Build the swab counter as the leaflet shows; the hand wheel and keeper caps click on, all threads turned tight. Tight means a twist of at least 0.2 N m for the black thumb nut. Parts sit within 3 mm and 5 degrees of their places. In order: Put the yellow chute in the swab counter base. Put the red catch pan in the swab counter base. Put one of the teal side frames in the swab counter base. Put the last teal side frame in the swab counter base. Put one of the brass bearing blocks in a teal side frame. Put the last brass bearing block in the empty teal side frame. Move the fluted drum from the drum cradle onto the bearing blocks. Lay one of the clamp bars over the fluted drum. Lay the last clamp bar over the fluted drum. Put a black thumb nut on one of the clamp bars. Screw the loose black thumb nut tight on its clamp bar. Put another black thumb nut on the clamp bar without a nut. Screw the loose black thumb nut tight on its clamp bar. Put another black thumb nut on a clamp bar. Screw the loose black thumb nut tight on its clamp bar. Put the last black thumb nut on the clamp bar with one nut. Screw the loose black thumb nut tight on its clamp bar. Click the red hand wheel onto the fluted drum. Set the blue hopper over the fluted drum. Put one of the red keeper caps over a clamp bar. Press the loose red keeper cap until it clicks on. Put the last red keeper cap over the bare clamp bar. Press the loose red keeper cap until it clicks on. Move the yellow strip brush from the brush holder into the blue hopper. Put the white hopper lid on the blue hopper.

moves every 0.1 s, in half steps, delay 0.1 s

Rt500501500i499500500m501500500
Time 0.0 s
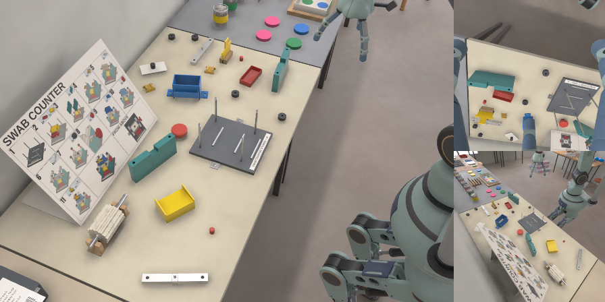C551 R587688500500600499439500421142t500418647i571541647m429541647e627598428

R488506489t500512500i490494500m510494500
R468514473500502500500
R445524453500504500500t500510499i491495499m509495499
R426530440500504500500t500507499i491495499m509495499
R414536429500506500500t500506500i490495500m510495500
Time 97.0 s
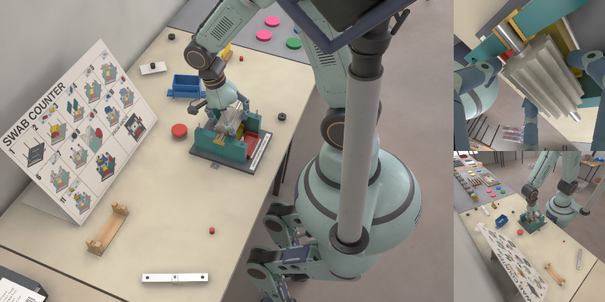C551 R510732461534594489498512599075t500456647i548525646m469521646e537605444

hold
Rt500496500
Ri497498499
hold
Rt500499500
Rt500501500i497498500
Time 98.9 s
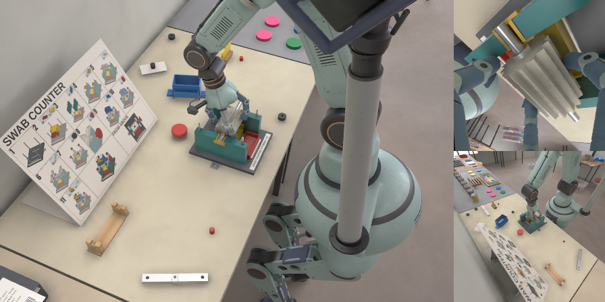C551 R510732461534594489498512599075t500455647i546525647m468521646e537605444

Rm500501501
hold
Ri496497499
hold
Rt500500499m500500499
Ri495497499
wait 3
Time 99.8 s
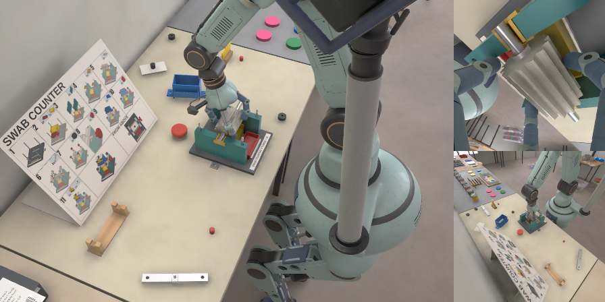C551 R510732461534594489498512599075t500455646i546524646m468522646e537605444

hold
Ri495497500
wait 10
Ri494496500
R496488501
R490470503
R487458504i495497500m501500500
R485454505
R487466504t500497501i501501501m497501501
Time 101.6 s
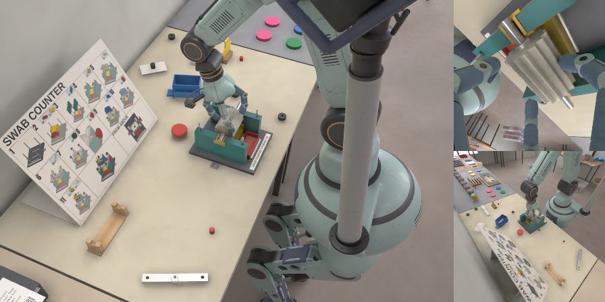C551 R507724462534594490498512599071t500455646i541521646m468522646e540603442

R494484502t500496500i503503500m492502500
Rt500495500i503504500m491503500
Ri502503500m492502500
Rm495502500
Rm496501500
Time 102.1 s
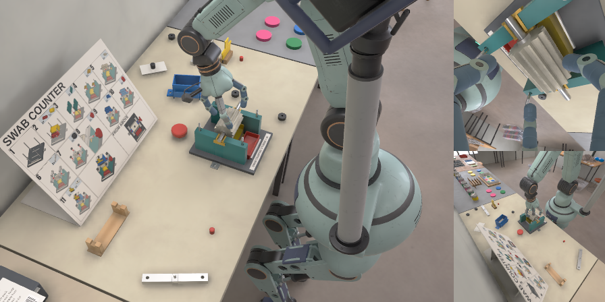C551 R506722462534594489498512599084t500450647i544525646m458525647e541603442

hold
Rt500497501i502501501m497501501
Rt500489502i509505502m491505502
Rt500479502i518511502m482510502
Rt500475500i522513500m477513500
Ri518511498m481511498
Rt500489498
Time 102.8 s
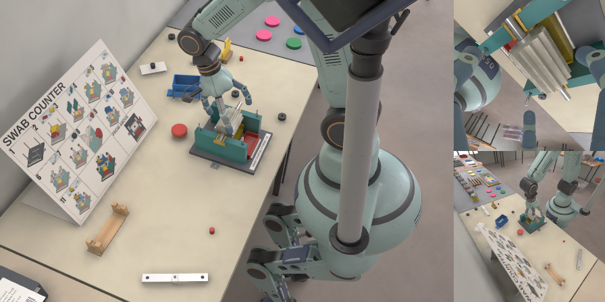C551 R506722462534594489498512599134t500425648i564537649m435537649e541603442

hold
Rt500498499
Rt500501500i499500500m501499500
R501496485t500513500i490494500m511494500
R504488461501502502500t500512500
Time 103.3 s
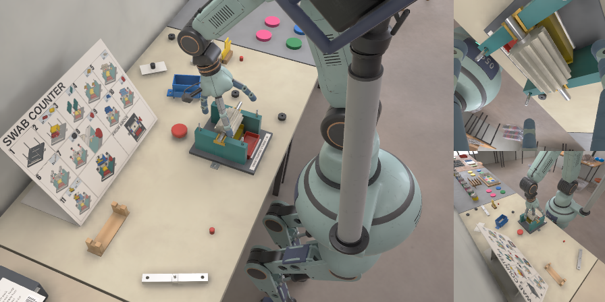C551 R506722462534594489498512599142t500419647i570541647m430540647e542603441

R505484431502502506500t500510499i491495499m508495499
R504486402502500508500t500506499i492495499m508495499
R497500387502500508500t500505499i491494499m509495499
R489520388501500510500t500505500i490494500m510495500
R480536393501500510500t500506500i489494500m510494500
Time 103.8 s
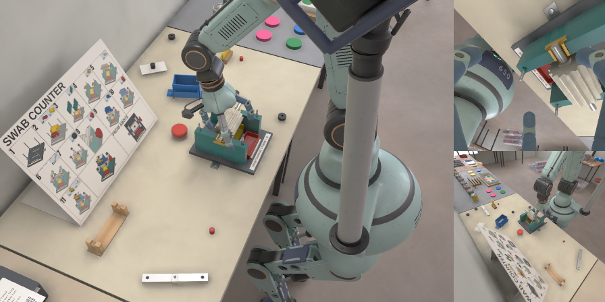C551 R507721438528596492498509600110t500435646i553531646m447531647e549599434

R474546395501502510500t500507500i489494500m511494500
R470550394502502512500t500508500i489494500m510494500
R468548395502502514500t500508500i489494500m510494500
R467542393501500515500t500509500i490494500m510494500
R467536391500500513500t500509500i490494500m510494500
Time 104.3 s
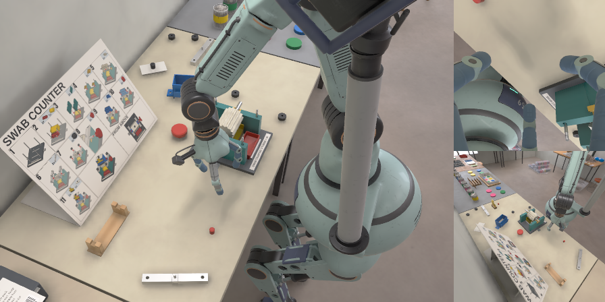C551 R499733410518598496498505600079t500446646i538522646m461522647e538603427

R467530387502502512500t500510500i491495500m510494500
R469526386502502512500t500512500i496498500m504497500
R469522386502500512500t500512500i497498500m504498500
R469520386502500512500i500499500m501500500
R471516392501500510500t500504499i491494498m510495498
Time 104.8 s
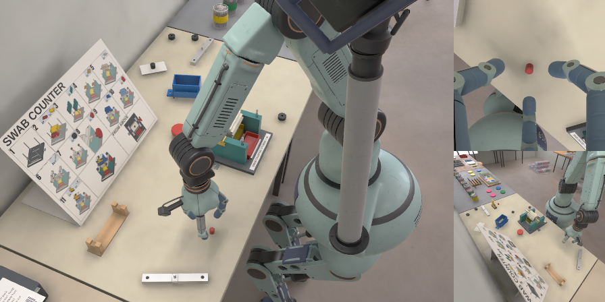C551 R491740380507600499498501600052t500463647i528517646m471517647e527610411

R473514397501500508500t500504500i499500500m501499500
R477514415501502508500t500508498i490495497m510494497
R484512438t500502501i503502501m497502501
R490506463499500503500
R496502487t500498501
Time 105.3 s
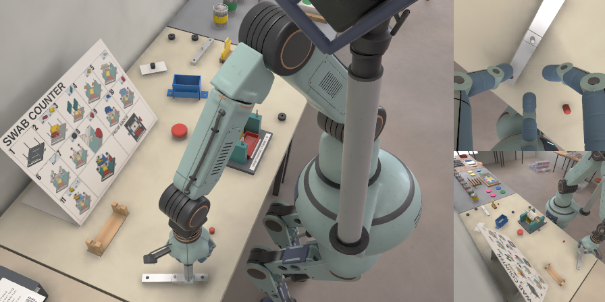C551 R485743357501600501499499600040t500470646i523514646m477514646e523616399

hold
hold
R501504502m499500500
R501524502
R501542504498498501500
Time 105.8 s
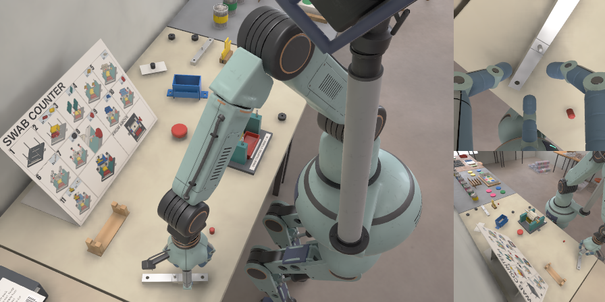C551 R484744356500600500498500600046t500469647i527516647m473516647e522617398

R501542502
R500530500
R500516500
hold
hold
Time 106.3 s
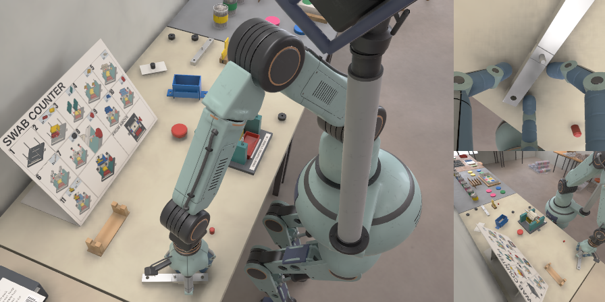C551 R484753357500600500497500600047t500469647i527516647m473516647e519621396

hold
Rt500505500i496498500m504498500
hold
Rt500505500i496497500m505497500
Rt500505500i496497500m504497500
Rt500505500i496497500m504497500
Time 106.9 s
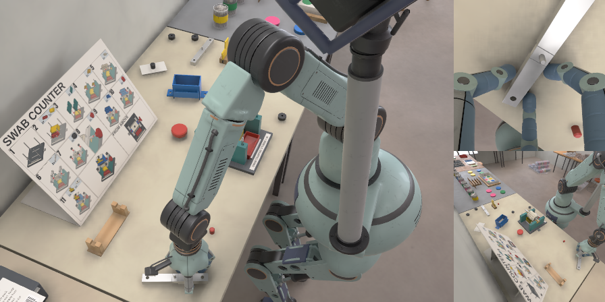C551 R484753357500600499497501600035t500475647i523513647m478513647e519621396

Rt500505500i495498500m505497500
Rt500505500i495498500m505498500
Rt500500499i495497500m505497500
Rt500499500i500499500m505497500
Rm505496499
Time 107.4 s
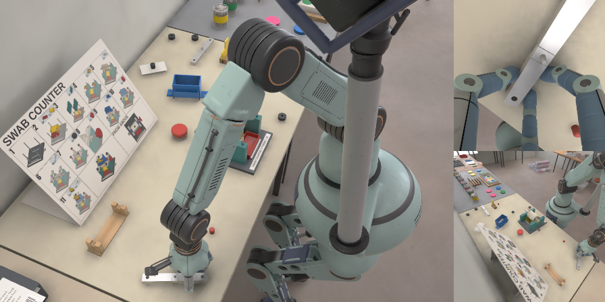C551 R485753357500600500497500600027t500476647i517511647m483511647e519620396

Rt500502499i498498499m502498499
Rt500520491i477486487m520488487
Rt500534479i461477467m536478468
Rt500542468i458474453m541474453
R499488503500496500500t500542467i466475458m534475458
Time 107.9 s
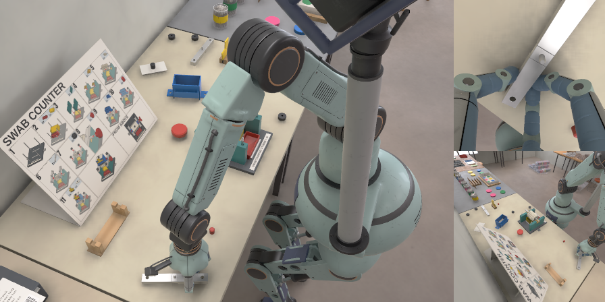C551 R484753357500600499497501600011t500479646i505509642m495509642e519621396

R501466508500490500500t500541470i466475458
R501446529500474500500
R502430558500452500500
R504426578500434500500
R508434588502426499500
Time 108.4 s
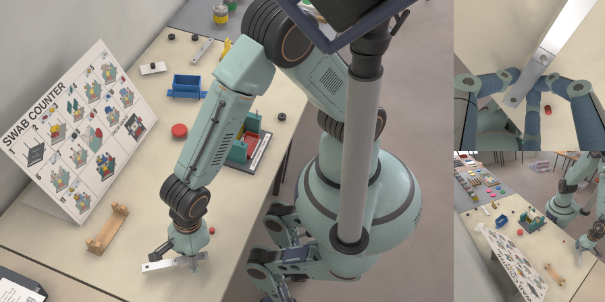C551 R485738368500600499464501593011t500480645i505509642m495509642e527611408

R508446590501424497500
R510454589499422498500
R515462585499422498500
R519470584500422500500
R521476584500422500500
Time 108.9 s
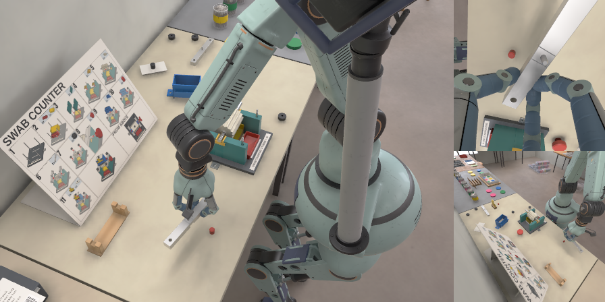C551 R488726392502600499410502544011t500480645i505509642m495509642e541602423

R521482584500422500500
R520488586499422498500
R518490587499422498500
R514490588500422500500
R509490594500420500500
